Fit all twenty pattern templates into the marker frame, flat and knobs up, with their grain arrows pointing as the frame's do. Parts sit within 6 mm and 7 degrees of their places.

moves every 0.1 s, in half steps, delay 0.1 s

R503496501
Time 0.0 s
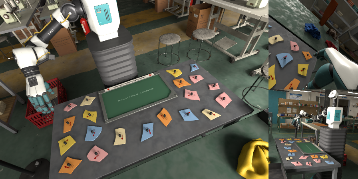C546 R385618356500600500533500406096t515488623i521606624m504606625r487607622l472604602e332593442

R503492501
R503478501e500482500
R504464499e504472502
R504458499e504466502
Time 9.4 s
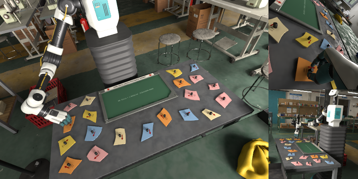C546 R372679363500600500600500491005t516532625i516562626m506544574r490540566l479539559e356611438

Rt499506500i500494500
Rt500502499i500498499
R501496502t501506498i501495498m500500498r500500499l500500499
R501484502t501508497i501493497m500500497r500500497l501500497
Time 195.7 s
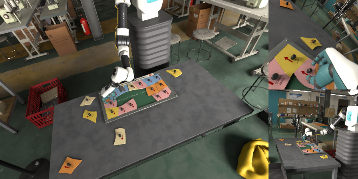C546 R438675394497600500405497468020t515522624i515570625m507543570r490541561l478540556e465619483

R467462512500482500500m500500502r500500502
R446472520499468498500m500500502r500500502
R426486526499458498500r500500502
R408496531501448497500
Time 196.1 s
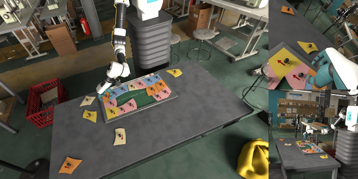C546 R431668395497600499410497457019t515523624i515571625m507543573r490540564l479539559e456620488

R396496532502440499500
R393494534502438499500
R395496535501440497500
R408506531501446497500
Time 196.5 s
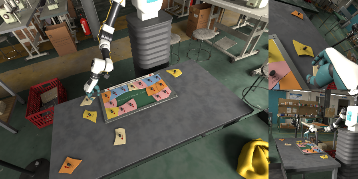C546 R411668401498600499434498425019t515523624i515571625m507543574r490540566l479539559e429613502

R424516523501456497500
R445526515499470498500
R463526510500480500500
R485516506500490500500
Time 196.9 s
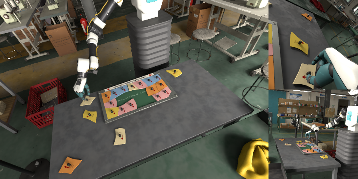C546 R395672406500600500461500408019t515523624i515571625m507543574r490540566l479539559e415601507

R497504502
hold
hold
hold
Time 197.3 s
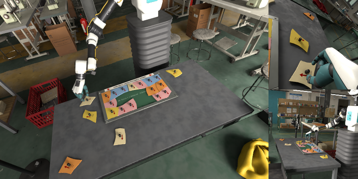C546 R392674407500600500465500406019t515523624i515571625m507543574r490540566l479539559e415601506

R504508502t500504500i500495500
R504520502501500502500
R504524502t500504500i500495500
R504520502t500503500i500495500
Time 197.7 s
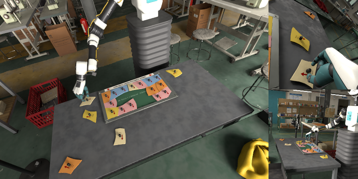C546 R392677407500600500465500406014t515526624i515567626m507543574r490540566l479539559e417603506

Rt500503500i500495500
R503502501t500503500i500494500
Rt500504500i501494500
Ri501494500
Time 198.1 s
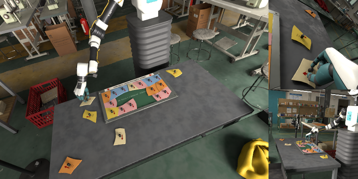C546 R392680407500600500465500406008t515529624i515561626m507543574r490540566l479539559e419605505

Rt500504500i501494500
Rt500504500i501494500
Rt500502500i500496499
R502494503t501506498i501493497m500500498r500501498l500501498
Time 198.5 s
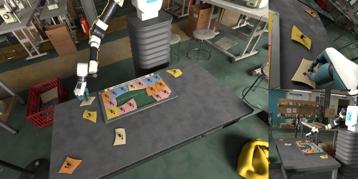C546 R392680407500600500465500406003t515532625i516557627m507543574r490540566l479539559e419605505

R502484503m500500497r500500497l501500497
R501468502t501509498i502491498m500500497r500500497l501500497
R503450501i501491498m500500497r500500497l501500498
R503444501m500500497r500500497l500500498
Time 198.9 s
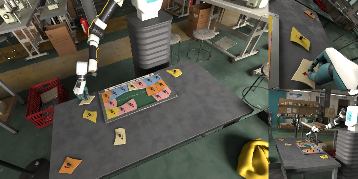C546 R392676407499600500465500406002t515532624i516556626m507543571r490540562l479539556e417603506

R503452501
R504466502m500500497r500501498l500501498
R504482502
R503490501
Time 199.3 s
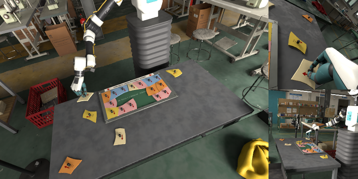C546 R393668407499600500465500406002t515532625i516556626m507543567r490540560l479540554e411596507

Rm500501498r500501499l500501499
hold
hold
B500503504
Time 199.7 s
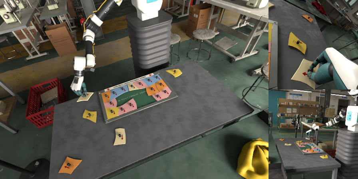C546 R393668407500600500465500406003t515532625i516556626m507544565r490541559l478541553e410595507

B498512516
B496524533
B493535549
B491543561
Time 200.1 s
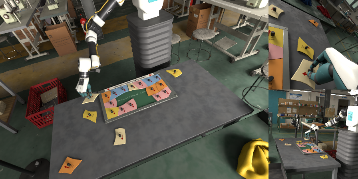C546 R407669402500600500471500404003t515532625i516556626m507544565r490541559l478541553e416595505

B490548567
R501496504 B490549568
B491545563
B492539555
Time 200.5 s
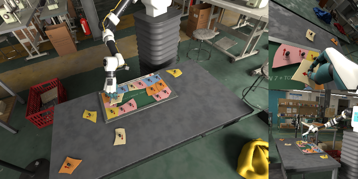C546 R456667395499600500490500400003t515532625i516556626m507544565r490541559l478541553e442595497

B494529541
B496517524
hold
hold
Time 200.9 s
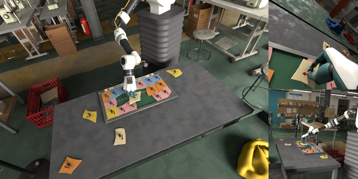C546 R480667395499600500501500400003t515532625i516556626m507544565r490541559l478541553e461595495

hold
hold
hold
hold
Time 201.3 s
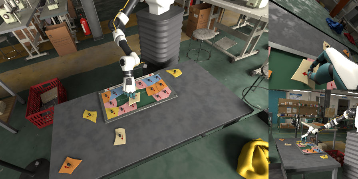C546 R479668394500600500500500400003t515532625i516556626m507544565r490541559l478541553e460595495

hold
hold
hold
hold
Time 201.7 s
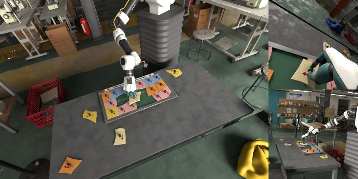C546 R479668395499600500500500400003t515532625i516556626m507544565r490541559l478541553e460595495

R504496507500510500500
R508494512500522500500
R511494519500536500500
R511496524500548500500
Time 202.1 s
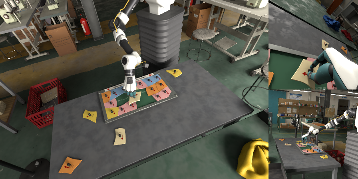C546 R480668396500600500490500400003t515532625i516556626m507544565r490541559l478541553e460596495

R514498527500560500500
R516496530500568500500
R519496531500572500500
R517496532501572502500
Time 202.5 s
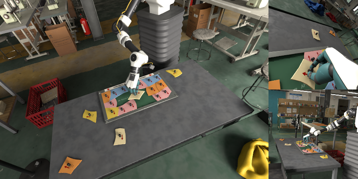C546 R482668402500600500449500414003t515532625i516556626m507544565r490541559l478541553e464602498

R519498531501572502500
R517498532501572502500
R517498532500572500500
R517500532500570500500
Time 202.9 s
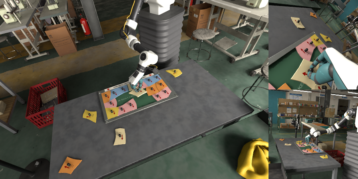C546 R485668408500600499413500450003t515532625i516556626m507544565r490541559l478541553e476612498

R516512528503562501500
R514524524503552501500
R510530518501536502500
R506530513500524500500t500508498
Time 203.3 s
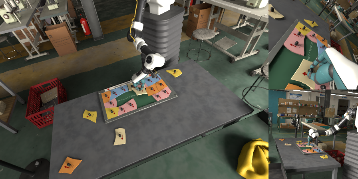C546 R488671413500600500401500489003t515532625i516556626m507544565r490541559l478541553e489616494

R502518506500512500500
hold
R501496502
hold
hold
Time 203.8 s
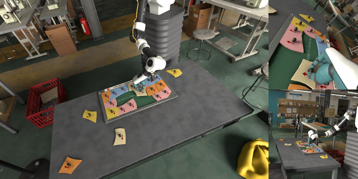C546 R488675414500600500400500497003t515532625i516556626m507544565r490541559l478541553e494618494

R501496502500494507500
R502498503499490513500
R502504503
R502510503
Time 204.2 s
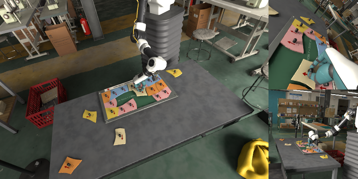C546 R488675414495600500400495493003t515532625i516556626m507544565r490541559l478541553e495618494

R504508502
R507502503
R506498505
R507496507
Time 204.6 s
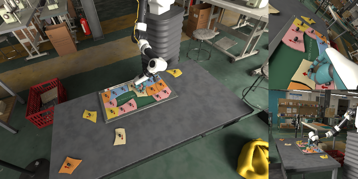C546 R489677414494600500400494492003t515532625i516556626m507544565r490541559l478541553e497619495

R507498507
R508500504
hold
hold
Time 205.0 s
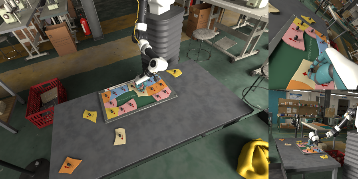C546 R490678415494600500400494493003t515532625i516556626m507544565r490541559l478541553e497620495

hold
Rt500506499i501493498
R501494502t500502499i500498499
Rt500499500i500501500
R501494502t500497500i500503500
R501490504t500495500i499505500
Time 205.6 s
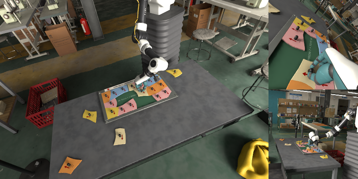C546 R490677415494600499400494492005t514531625i516557627m507544565r490541559l478541553e497620495

R501482504t501487500i499519499m500499503r500499503l500499502
R501470502t500492500i499514499m500499505r500498503l500499504
R503462501500498500500t501497500i500508499m500500504r500498504l500500503
R510458508500490500500t500502500m499500506r500499503l500500503
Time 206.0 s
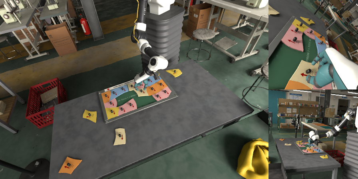C546 R490673415494600499400494492022t515521625i515572626m507543569r490540561l478540556e496619496

R520462515500478500500
R534474525500466500500i500499500r500500502
R547488533500454500500m500500502l500500501
R557496541502442499500r500501502l501499502
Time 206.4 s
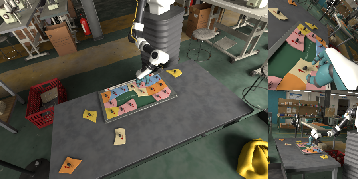C546 R495668419494600498403494475019t515523625i515571625m506543573r490539564l478540558e491620499

R564498544502434499500
R566498544501432497500
R568498546501432497500
R568498546502432499500
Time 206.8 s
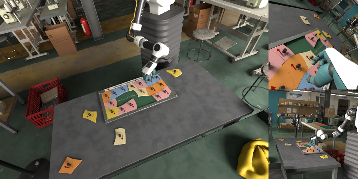C546 R508668427497600497425495434019t515523625i515571625m506543574r490540566l479539560e486624512

R566498544502430499500
R566498544502430499500
R566498544502432499500
R569500545502432499500
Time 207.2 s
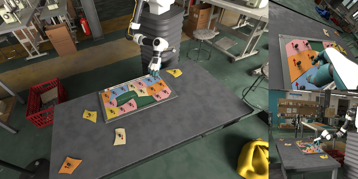C546 R521667437498600497465496406019t515523625i515571625m506543574r490540566l479539560e483626524

R569500545503432498500
R568498543503430498500
R569498545502430499500
R568498543502432499500
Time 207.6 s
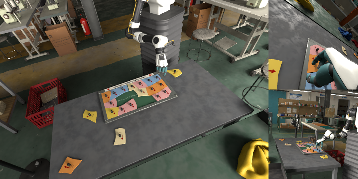C546 R535667446500600498513498401019t515523625i515571625m506543574r490540566l479539560e482627533

R569500545503430501500
R568500543503430501500
R568502543504432499500
R560510539504440499500
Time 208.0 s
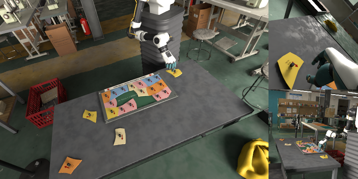C546 R549668455500600498558499419019t515523625i515571625m506543574r490540566l479539560e485628537

R550520531503450501500
R537530523502464499500
R525530515502476499500
R512518507
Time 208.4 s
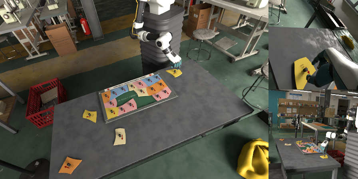C546 R557672461500600500581500441019t515523625i515571625m506543574r490540566l479539560e491630538

R507506503
hold
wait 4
R502500499
hold
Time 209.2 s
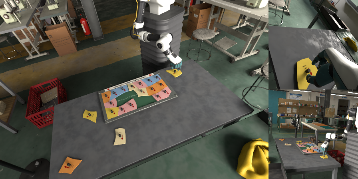C546 R558674461500600500582500443019t515523625i515571625m506543574r490540566l479539560e492630538

hold
hold
R504508499t500506500i500495500
R505520497
R505526497t500506500i500495500
